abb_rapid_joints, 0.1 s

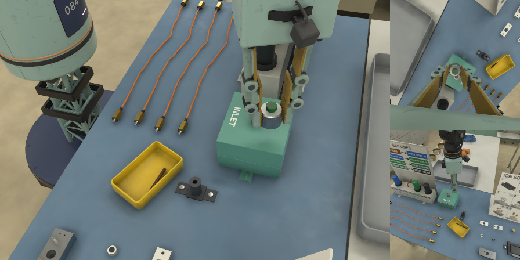R joints 26 42 102 0 35 -139, 734 -340 150, 1 0 -100, -92 -39 -1, 37. Torso joints 165. Camera 785 -800 646, -25 59 -76, 95 30 -7
MoveAbsJ [25.8,42.1,102.4,0.0,35.0,-138.7], vmax, fine, tool0;
g_MoveTo 36.9;
Set_torso [164.9];

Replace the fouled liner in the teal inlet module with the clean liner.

MoveAbsJ [24.6,40.2,106.1,-0.2,33.9,-138.3], vmax, fine, tool0;
g_MoveTo 27.8;
